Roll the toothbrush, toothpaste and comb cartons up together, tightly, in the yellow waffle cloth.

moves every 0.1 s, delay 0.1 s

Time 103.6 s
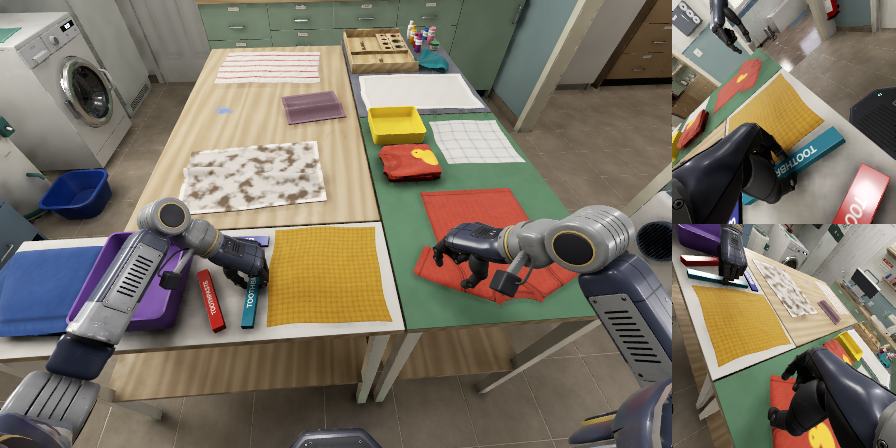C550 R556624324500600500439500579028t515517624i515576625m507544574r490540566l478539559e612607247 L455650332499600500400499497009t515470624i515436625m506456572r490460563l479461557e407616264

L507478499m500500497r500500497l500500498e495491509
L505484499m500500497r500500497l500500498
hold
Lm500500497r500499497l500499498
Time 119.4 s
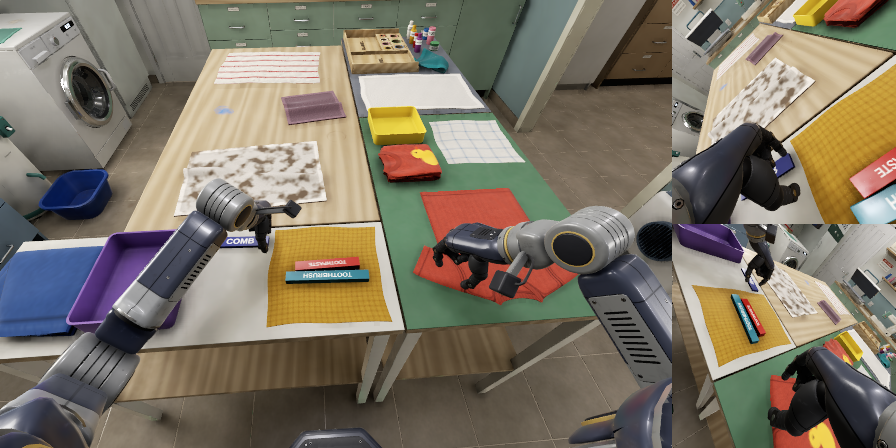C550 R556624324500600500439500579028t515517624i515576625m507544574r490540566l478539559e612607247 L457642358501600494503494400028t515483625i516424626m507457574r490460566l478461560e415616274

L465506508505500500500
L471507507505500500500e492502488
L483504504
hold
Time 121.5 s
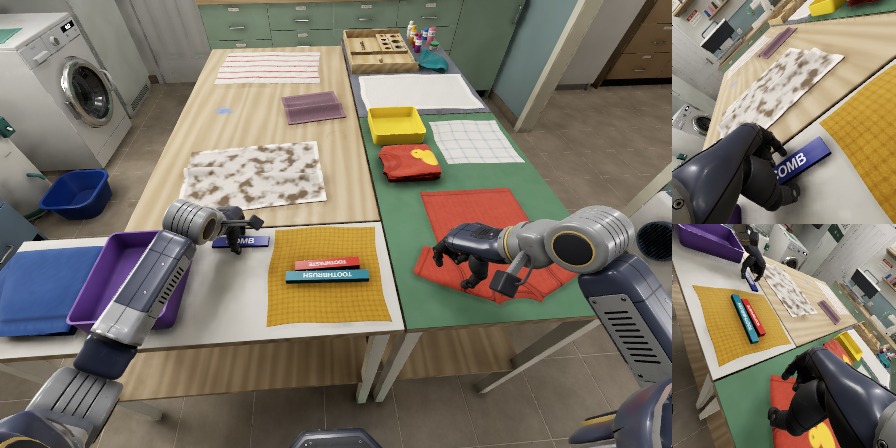C550 R556624324500600500439500579028t515517624i515576625m507544574r490540566l478539559e612607247 L441651363500600502503502400028t514483624i516424626m507457574r490460566l478461560e412619266

Lt501500500
Lt501496500i500504500
L499502499t501495500i500505500
L499500499i499505500
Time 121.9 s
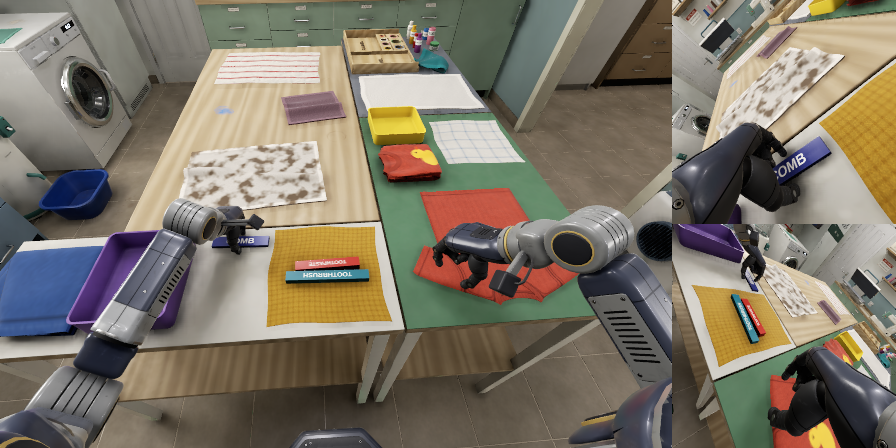C550 R556624324500600500439500579028t515517624i515576625m507544574r490540566l478539559e612607248 L441651363500600501503501400027t515483624i516426626m507457574r490460566l478461560e412619266

Lt500495500i499505500
Lt500495500i499505500
Lt500494500i500506500
Li500506500
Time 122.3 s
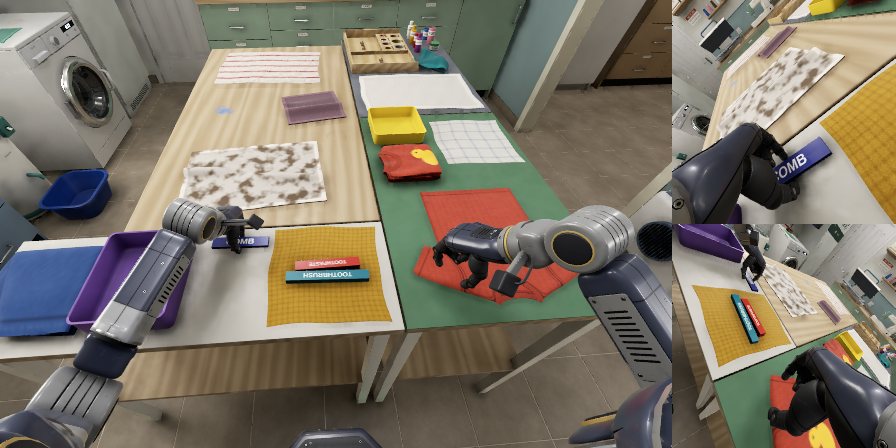C550 R556624324500600500439500579028t515517624i515576625m507544574r490540566l478539559e612607247 L441651363500600501503501400021t515481625i515432626m507457574r490460566l478461560e412619266

Lt500493500i501506500
Lt500493500i501506500
Lt500495499i500503499
L500500500t501490498i501507498m500500499r500500499l501500499
L500496500t501486496i502511496m500500497r500500497l501500497
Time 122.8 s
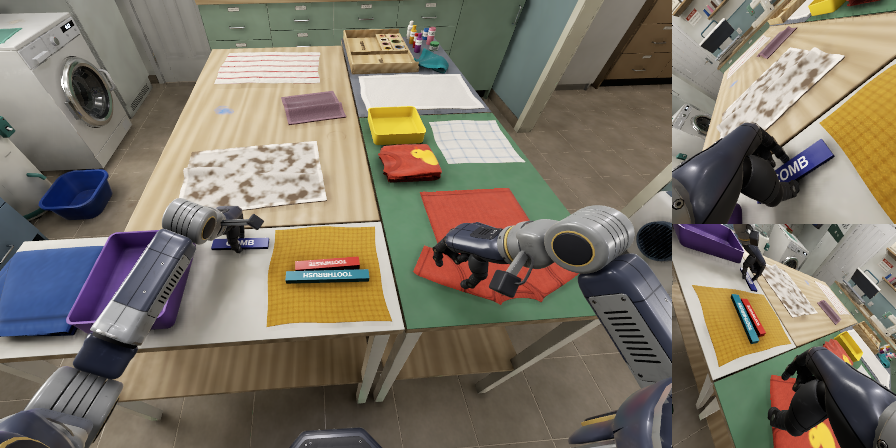C550 R556624324500600500439500579028t515517624i515576625m507544574r490540566l478539559e612607247 L441651363500600501503501400017t515479625i515437626m507457574r490460566l478461560e412619266

L500491499t501485496i502512496
L504482499t501487497m500500497r500500497
L507477499m500500497r500500497l501499497
L505484499m500500497
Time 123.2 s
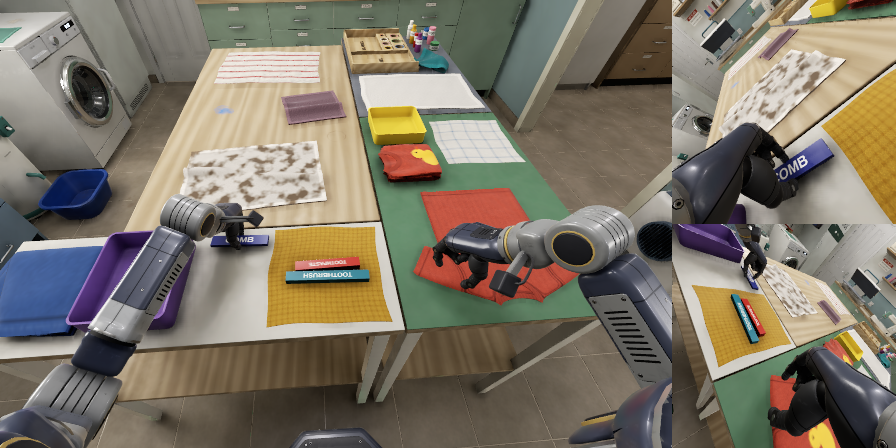C550 R556624324500600500439500579028t515517624i515576625m507544574r490540566l478539559e612607247 L442647363500600501503501400015t515476624i515437626m507456571r490460563l479461557e412618267

Lm500500497r500500497
Lm500500497r500500497l500500498
hold
Lm500500497r500499497l500500498
hold
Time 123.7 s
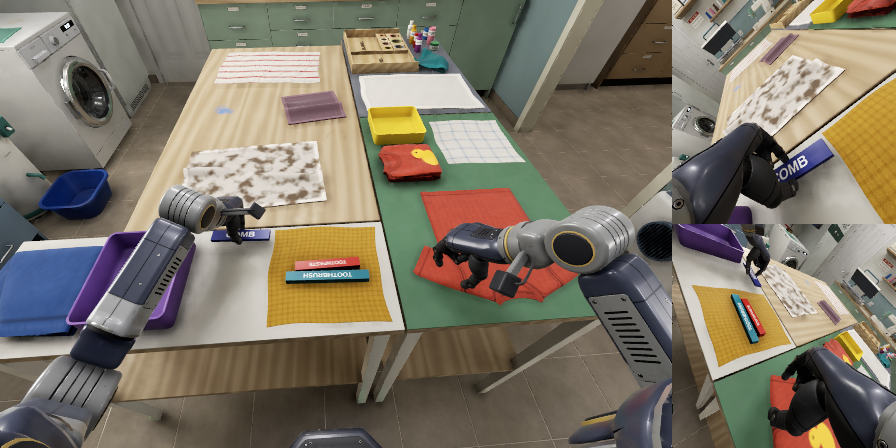C550 R556624324500600500439500579028t515517624i515576625m507544574r490540566l478539559e612607247 L443644363500600501503501400015t515477624i515437625m507456566r490460559l479460553e411617268

Lm500500497l500499499
L499499499
Lm499499498r499499499l500499499
hold
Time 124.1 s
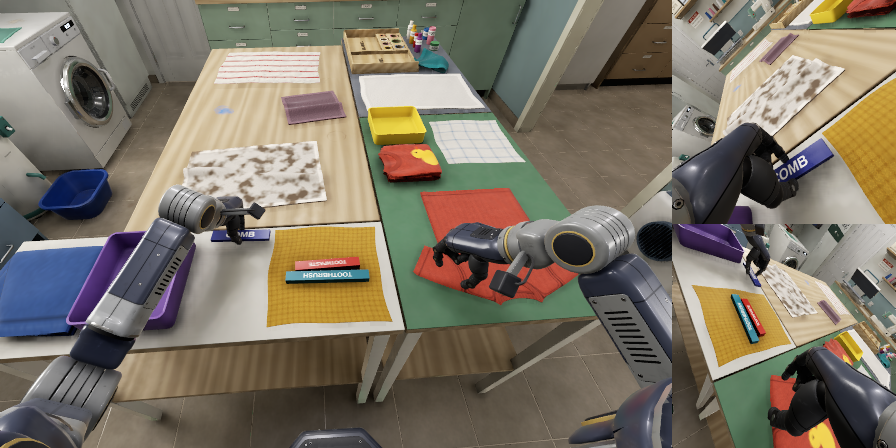C550 R556624324500600500439500579028t515517624i515576625m507544574r490540566l478539559e612607247 L443644363500600501503501400015t515477624i515437625m507456563r490459557l479459552e411617268

hold
L519498492r500498499l500499499e503501502
L538497485e509503504
L546496483500499500500e514504507
L546496483e515503509
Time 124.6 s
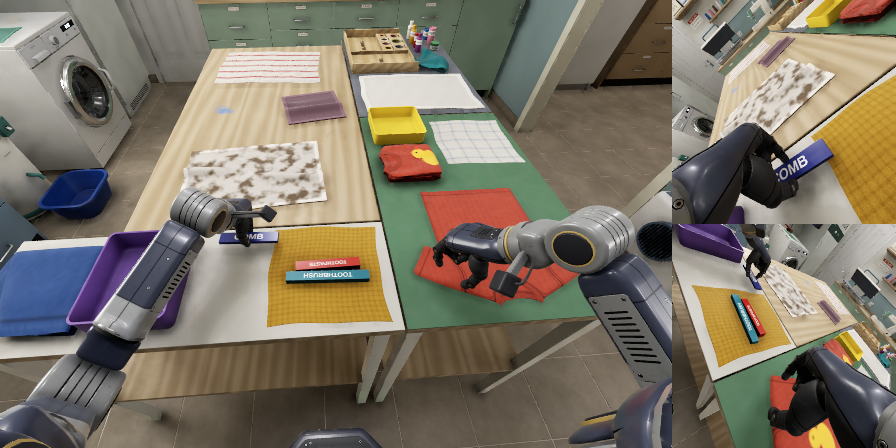C550 R556624324500600500439500579028t515517624i515576625m507544574r490540566l478539559e612607247 L451643360500600502503502400016t515477624i515437625m506455562r490457556l478458551e413618269

L546496483e515502511
L545497483e516501513
L544497483e518500514
L544496484500499500500e519498516
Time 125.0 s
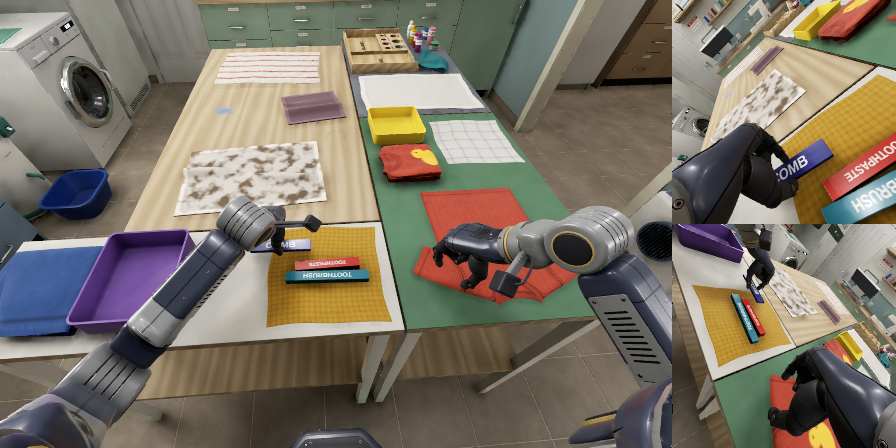C550 R556624324500600500439500579028t515517624i515576625m507544574r490540566l478539559e612607247 L471642353500600502504502400016t515477624i515437625m506455562r490457556l478458550e420619274

L545496484e521497517
L542497484e521496516
L531502487e516498510
L519507492
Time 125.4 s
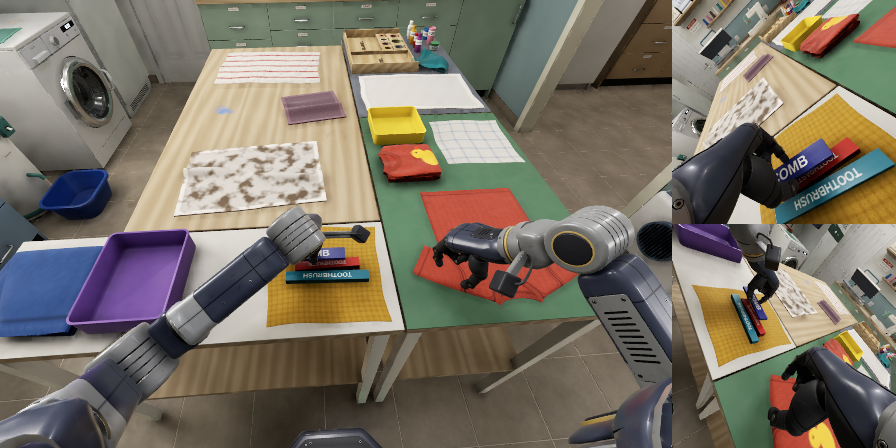C550 R556624324500600500439500579028t515517624i515576625m507544574r490540566l478539559e612607247 L490640347499600502505502400016t515477624i515437625m506455562r490457556l478458550e429618281

L508512496
L501514498500500499500
L499509499
hold
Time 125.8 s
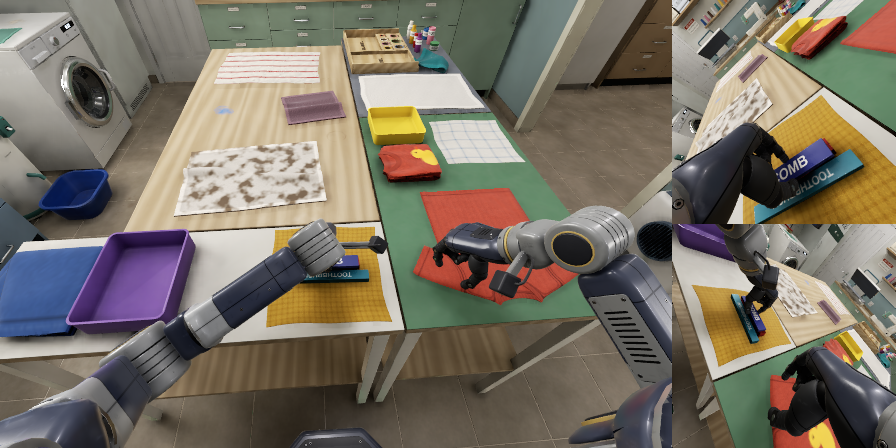C550 R556624324500600500439500579028t515517624i515576625m507544574r490540566l478539559e612607247 L496645345500600501505501400016t515477624i515437625m506455562r490457556l478458550e432619280

hold
L499500499t501491498i501509497
L499501499t500497499i500503499
L499501498t500501500i500499500
L499500497t500502500i500498500
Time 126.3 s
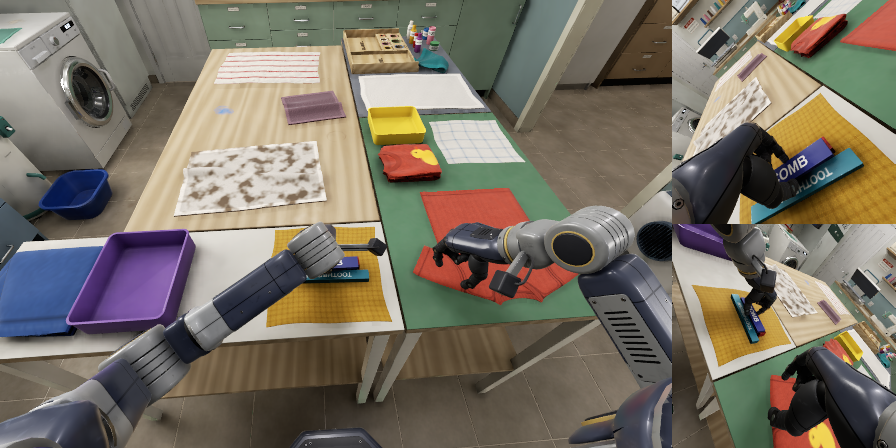C550 R556624324500600500439500579028t515517624i515576625m507544574r490540566l478539559e612607247 L496646345500600502505502400016t515477624i515437625m506455562r490457556l478458550e432619280

L499499496t500503500i500497500
L499498496t500504500i500496500
L499488497500504500500t500507500i500489500m500501505r500502504l500502504
L498479497499508500500t500504500m500501506r500501503l500501503
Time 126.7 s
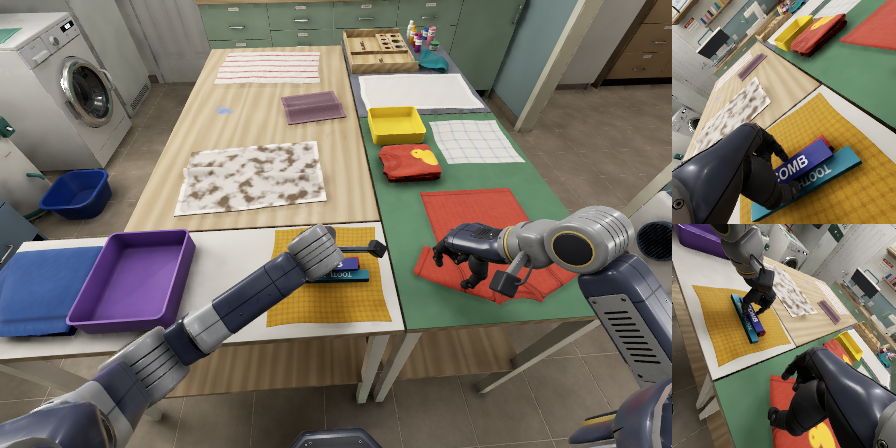C550 R556624324500600500439500579028t515517624i515576625m507544574r490540566l478539559e612607247 L496646344500600501505501400021t515480624i515433625m506455562r490457556l478458550e432620279

L495483494499512500500t500501500m500499507r500502507l501502506
L493492490499515500500i500498500m500500506r500501504l501501502e485499494
L491497487499517500500m500500505r500500504l501502503e482502489
L490499487500518500500m500501504r500500502l501501503e483504485
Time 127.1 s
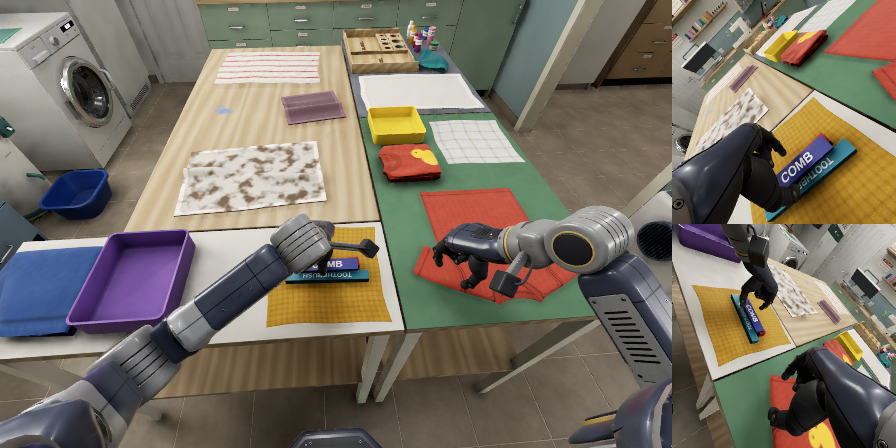C550 R556624324500600500439500579028t515517624i515576625m507544574r490540566l478539559e611607247 L494640341500600500488500401029t515484624i515424625m506455570r490459562l479460556e427619279

L490501486500518500500r500500502e484504483
L490501486500518500500r500500502l500500502
L490500486500518500500r500500502
R498500499500498500500 L490500486500518500500r500501501l500500501
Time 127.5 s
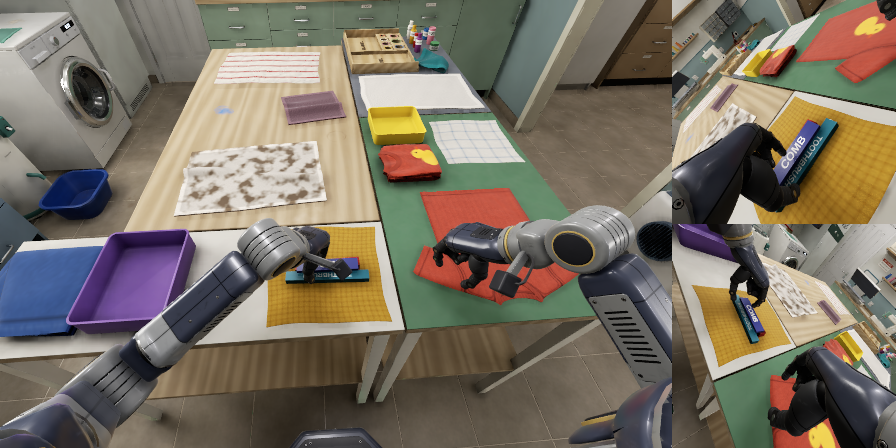C550 R556624324500600500439500579028t515517624i515576625m507544574r490540566l478539559e612607247 L490640336500600500462500408028t515483624i515424625m506457574r490459565l479461559e420620271

R489504496500492500500 L490500486500517500500r500501501
R480508494500486500500 L490500486500517500500
R476511493500482500500 L490501485500518500500
R475511493500482500500e499499511 L490501486500518500500e485495491
